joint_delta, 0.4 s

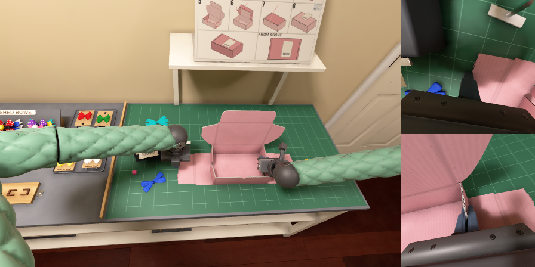R joints 68 42 -113 117 7 -71 105, 675 -134 31, 70 -1 -71, -1 -100 0, 2. L joints 73 50 -108 107 67 -64 64, 659 250 12, 0 1 -100, -1 -100 -1, 0. Torso joints 791. Base. Camera 249 223 796, 59 -9 -80, -5 -100 7

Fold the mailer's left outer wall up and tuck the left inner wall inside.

R499499500499496500502498 L508527523522557545464501 B500500500
